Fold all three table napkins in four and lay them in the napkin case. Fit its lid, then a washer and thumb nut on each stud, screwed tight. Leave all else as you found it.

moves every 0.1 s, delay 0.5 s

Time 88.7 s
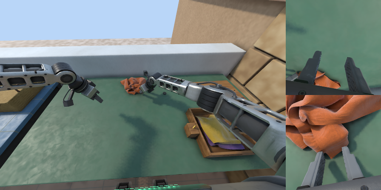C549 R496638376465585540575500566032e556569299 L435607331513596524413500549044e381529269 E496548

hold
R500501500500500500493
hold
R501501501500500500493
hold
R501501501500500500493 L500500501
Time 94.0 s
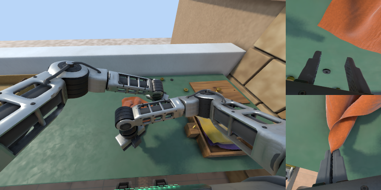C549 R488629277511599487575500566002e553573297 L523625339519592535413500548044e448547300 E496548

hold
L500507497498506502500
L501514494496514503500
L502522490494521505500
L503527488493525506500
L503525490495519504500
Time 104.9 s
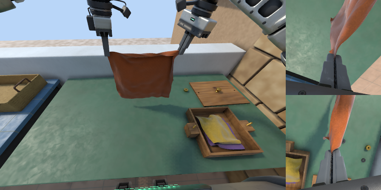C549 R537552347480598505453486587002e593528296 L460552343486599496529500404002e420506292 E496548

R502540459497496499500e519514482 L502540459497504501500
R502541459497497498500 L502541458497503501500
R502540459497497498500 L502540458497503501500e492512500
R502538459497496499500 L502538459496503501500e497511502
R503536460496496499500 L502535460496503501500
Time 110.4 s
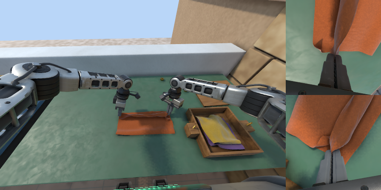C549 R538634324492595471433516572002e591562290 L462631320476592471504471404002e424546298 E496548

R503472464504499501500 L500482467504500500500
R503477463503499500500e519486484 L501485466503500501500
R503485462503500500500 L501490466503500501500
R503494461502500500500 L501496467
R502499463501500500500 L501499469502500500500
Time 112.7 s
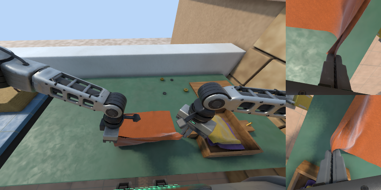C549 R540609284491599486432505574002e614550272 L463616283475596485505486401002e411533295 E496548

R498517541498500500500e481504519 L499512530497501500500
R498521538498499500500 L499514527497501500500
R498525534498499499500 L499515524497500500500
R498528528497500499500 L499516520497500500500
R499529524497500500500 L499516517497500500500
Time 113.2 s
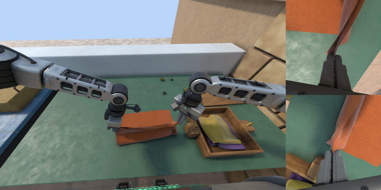C549 R540613303492598481432509573002e607553281 L463619296475595481505481402002e413535296 E496548

R500527518497500500500 L499513513497500500500
R499524513497500499500 L499511510497500500500
R499521511498500499500 L499509507497500500500
R500518508498500500500 L500507505498500500500
R500513505 L500506504498500500500
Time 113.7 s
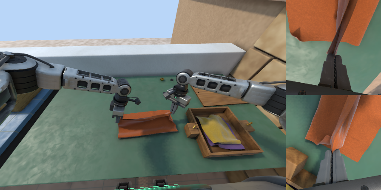C549 R539626321492596475432513572002e595559289 L462628309475594475505475403002e419542297 E496548

R500508503499500500500 L500504503
hold
R500501500
R500500500
hold
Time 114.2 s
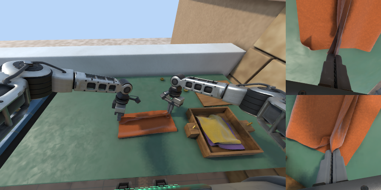C549 R539638328492595470432517571002e587564292 L462633314475592470505470405002e423547298 E496548

R500500500500500500524 L499500500500500500540
R500499500 L500500500500500500540
R500497501 L500499501500500500540
R500490505 L500496506
R499483508 L500493511
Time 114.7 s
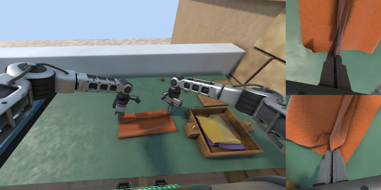C549 R539639328492595469432518571002e587564292 L462634314475592469505469405002e423547298 E496548

R499482508 L500493512
R499486506 L500495511
R500492503 L500497506
L500499502
hold
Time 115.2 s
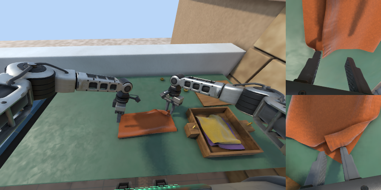C549 R539636330492595469432518571026e587564293 L462633316475592469505469405044e423547298 E496548

hold
hold
R497498496500501499524 L503498501500501500506
R492496491500504499500 L507497502500502499500
R487495486501511498500 L512496503500505497500
R483496482501519497500e509498495 L516496503499509495500e510497503
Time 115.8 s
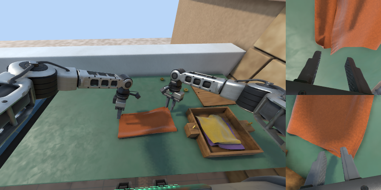C549 R539631332492595469432518571026e586561294 L462631320476592469505469405044e425546298 E496548

R481497481501528496500 L520496505498514493500
R481498481501534495500 L523496506498519491500
R481499482502536495500 L524498505498523489500
R481500482502537495500 L523499505498525488500
R482500482501538494500 L522500505498525488500
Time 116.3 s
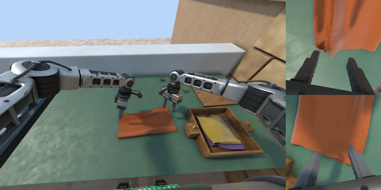C549 R533629326491595472445519582050e589561292 L467629321477593470496469405050e428546299 E496548

R482500482501537494500 L523500505498525488500
R482499482502537495500e498505499 L523500505498525488500e511502501
R483499482502537495500e496506500 L523499505498525488500e511501501
R484500482501537494500e491509501 L523498505498525487500e511504500
R483500481501538494500e487512502 L523499505498526487500e512506499
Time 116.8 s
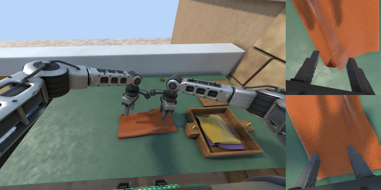C549 R523629316485598484510518598050e593563289 L479628324484595475451470418050e434547300 E496548

R483500482502538494500 L522500505498525488500e515507499
R484500482502537495500 L522500504498524489500e515505498
R485500483501534495500 L519499503498521490500
R487500484501530496500 L515499502499517491500
R491499489501522497500 L510499502499511494500
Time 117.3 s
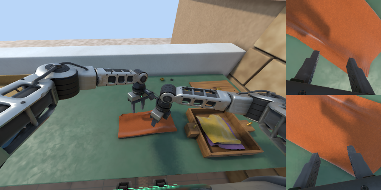C549 R513628306489599497572510568050e589568289 L492627327495597476413484453050e440549300 E496548

R495500493501514498500 L506500501500507497500
R498500497500507499500
R499500499
L500500501500500500500
hold
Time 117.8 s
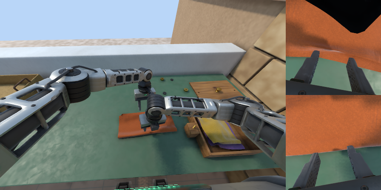C549 R506628297498600504598501517050e579575290 L501627328503596473401499486050e448552299 E496548

hold
R500506500 L498506500498497499488
R499513500500499500500 L497513501496494499500
R498521500 L496520502494491499500
R498525501500499500500 L496525501493489499500
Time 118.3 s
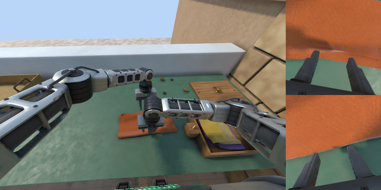C549 R505628296499600504599500511050e578576289 L502627328503596473401500489050e448552299 E496548

R499522500 L496522501495491499500
R499516500 L498516501
R500510499 L500510501500499500500
R500505500 L501506500
R500502500
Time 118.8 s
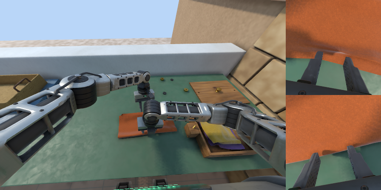C549 R505636297499600504599500512050e577579288 L500635329508594466403500477038e452558296 E496548

R500502500 L499501500500500500500
hold
hold
R500502500500500500493 L500501500500500500493
hold
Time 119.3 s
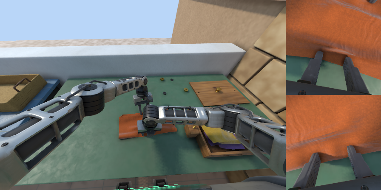C549 R504641297499600504599500513050e577581287 L500640329510593464404500473038e456562294 E496548

R500502500500500500493 L500501500500500500493
hold
R500502500500500500493 L500501500500500500493
hold
R501502500500500500493 L500501500500500500493
hold
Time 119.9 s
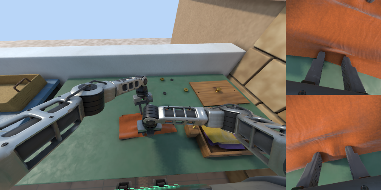C549 R504641297499600504599500513036e576581287 L500640329510593464404500473024e456562294 E496548

R501502500500500500493 L500501500500500500496
hold
R500502500500500500494 L500501500500500500497
hold
R501502500500500500497
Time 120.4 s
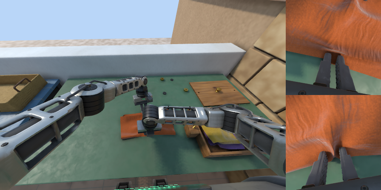C549 R504641297499600504599500513023e576581287 L500640329510593464404500473010e456562294 E496548

hold
R501502500499500500497
hold
hold
R501502500500500499500
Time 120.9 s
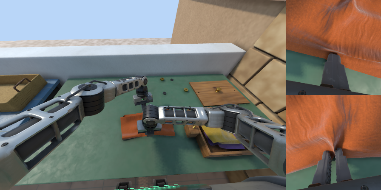C549 R504641297499600505599500513005e576581287 L500640329510593464404500473000e456562294 E496548

hold
R501502500500500500504
hold
hold
hold
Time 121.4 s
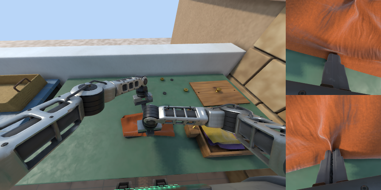C549 R504641297499600504599501513002e576580287 L500640329510593464404500473000e456562294 E496548

hold
L500499501500500500540
L500497500500501500540
L502493499500502500540
L504489499500503500525
L505489499500503500500
L504492499500503500500
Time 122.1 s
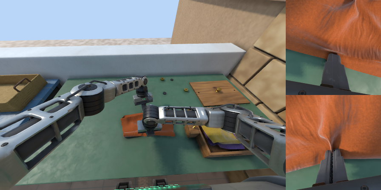C549 R504641297499600505599501513002e577581286 L500640329510593464404500473000e456562294 E496548

hold
L501499500
hold
hold
R501502500499501499540 L500498500500500500488
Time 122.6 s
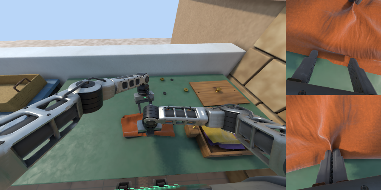C549 R504641297499600504599501513002e577580286 L502635328508593464403500478056e455559295 E496548

R501502500499501499540 L500495500
R501502500500500500535 L499490500
R501501500 L499487499500498500500e488489505
R501495499 L496487495501494501500
R501488500 L491490490501489503500
R502479500500497500500e503490507 L485493484502482504500
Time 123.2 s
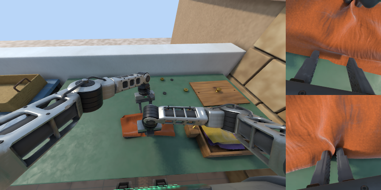C549 R504641297499600504599500513042e576581287 L502634328508593464402500478044e454559296 E496548

R505475500500493499500e505486509 L481497479503476504500
R513481501499484498500 L478500476504473505500
R521489501498475498500 L478501474504472505500
R528495501498467498500 L478501474503471505500
R531498501498463497500 L477501474503471506500e465488491
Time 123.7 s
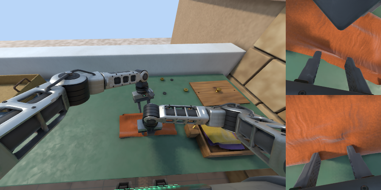C549 R505636297499600504599500515048e577578288 L498628324511594468408497462044e439553299 E496548

R532499502498462497500 L476501474504471506500e470487491
R531499502498462497500 L477501474504471506500e473490490
R531499502498461497500 L477501474503471505500e475493489
R532500502498462497500 L476501475503471505500
R531500502498463497500 L478500477503474505500
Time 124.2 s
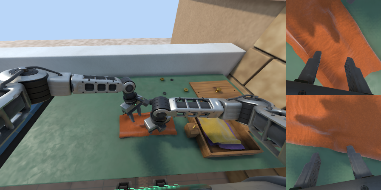C549 R517630297502600502580498560048e588569289 L486628311515597483441495420044e416548295 E496548

R528499502498466497500 L481500480503477505500
R521499502498474498500 L486501486502484504500
R513500501499483498500 L492501492501490502500
R506500501500492499500 L496501496500495501500
R502500500
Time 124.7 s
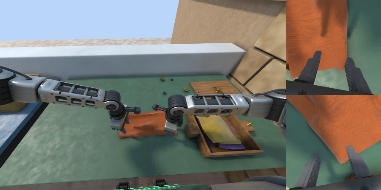C549 R534629298506600501520498598048e600559285 L473628297511599497490498401044e402544289 E496548

L500500500
hold
R500501499500500500496 L500501500
R500506497 L500506499
R501512495500501500500 L500512497500501500500
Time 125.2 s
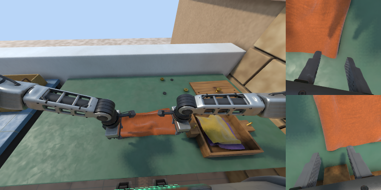C549 R541629299508600501492499600048e604556282 L469629293507600501507500400044e399545287 E496548

R501518493 L500518496
R501521493500501500500 L500522496500501500500
R500518495e497505500 L500519498500501500500
R500514498 L500514499
R500509501 L500510500
R500506500 L500506500
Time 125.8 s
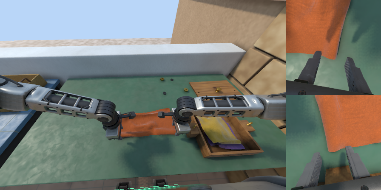C549 R541633297508600501493499600044e604558281 L469632292507600501506500400044e400548287 E496548

R500503500
L500502500
hold
hold
R500502501499500500493 L500502501499500500493
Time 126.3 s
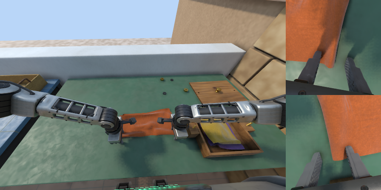C549 R541641295508600501494499600044e603561281 L469641291507600501506500400044e401552286 E496548

R500502503 L500502503
R500502503499500500493 L500502503499500500493
R500502504 L499502503
R500502503500500499493 L499502503500500500493
R500502504 L499502504
R501502503500500500493 L500502504500500500493
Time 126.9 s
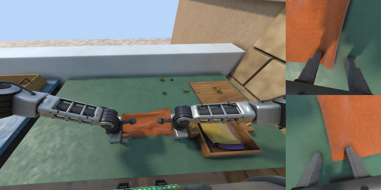C549 R541641296508600501494499600037e603561281 L469641292507600501506500400036e401553287 E496548

R501502504 L500502504
R501502503499500500493 L500502503499500500493
hold
R500502501500501500496 L499503500500500500496
L499502500
